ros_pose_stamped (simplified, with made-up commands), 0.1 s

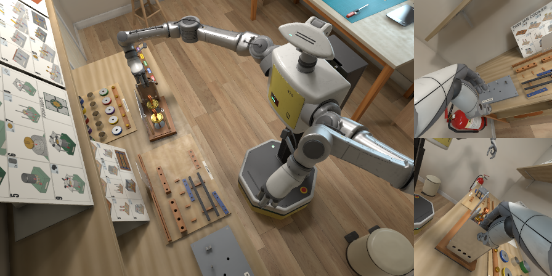R 626 -527 1011, 4 25 -97, 5 97 25, 0, tips 18 47 132, 26 61 136, 6 60 136, -11 45 63. L 426 360 1255, 0 0 -100, -96 -27 0, 35, tips 14 -25 134, 26 -77 136, 7 -77 135, -11 -43 71. Base. Camera 659 554 2061, -15 -50 -85, -90 42 -8
right_pose: {position: {x: 0.6256, y: -0.5275, z: 1.0115}, orientation: {x: 0.025, y: 0.992, z: 0.125, w: 0.015}}
right_gripper: {position: 0.0000}
right_thumb: {thumb_x: 0.0182, thumb_y: 0.0473, thumb_z: 0.1324}
right_index: {index_x: 0.0256, index_y: 0.0610, index_z: 0.1358}
right_middle: {middle_x: 0.0057, middle_y: 0.0604, middle_z: 0.1363}
right_ring: {ring_x: -0.0107, ring_y: 0.0445, ring_z: 0.0625}
left_pose: {position: {x: 0.4258, y: 0.3599, z: 1.2552}, orientation: {x: 0.795, y: -0.606, z: 0.002, w: 0.000}}
left_gripper: {position: 0.0354}
left_thumb: {thumb_x: 0.0144, thumb_y: -0.0251, thumb_z: 0.1343}
left_index: {index_x: 0.0258, index_y: -0.0768, index_z: 0.1357}
left_middle: {middle_x: 0.0073, middle_y: -0.0767, middle_z: 0.1352}
left_ring: {ring_x: -0.0107, ring_y: -0.0434, ring_z: 0.0712}
base: {forward: 0.0000, left: 0.0000, turn_left: 0.000}

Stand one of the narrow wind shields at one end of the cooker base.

right_pose: {position: {x: 0.6257, y: -0.5277, z: 1.0100}, orientation: {x: 0.025, y: 0.992, z: 0.124, w: 0.015}}
right_gripper: {position: 0.0005}
right_thumb: {thumb_x: 0.0195, thumb_y: 0.0554, thumb_z: 0.1295}
right_index: {index_x: 0.0246, index_y: 0.0557, index_z: 0.1342}
right_middle: {middle_x: 0.0063, middle_y: 0.0570, middle_z: 0.1347}
right_ring: {ring_x: -0.0107, ring_y: 0.0446, ring_z: 0.0629}
left_pose: {position: {x: 0.4260, y: 0.3600, z: 1.2550}, orientation: {x: 0.795, y: -0.606, z: 0.002, w: 0.001}}
left_gripper: {position: 0.0351}
left_thumb: {thumb_x: 0.0138, thumb_y: -0.0251, thumb_z: 0.1343}
left_index: {index_x: 0.0258, index_y: -0.0759, index_z: 0.1356}
left_ring: {ring_x: -0.0106, ring_y: -0.0434, ring_z: 0.0713}
base: {forward: -0.0001, left: 0.0001, turn_left: 0.000}
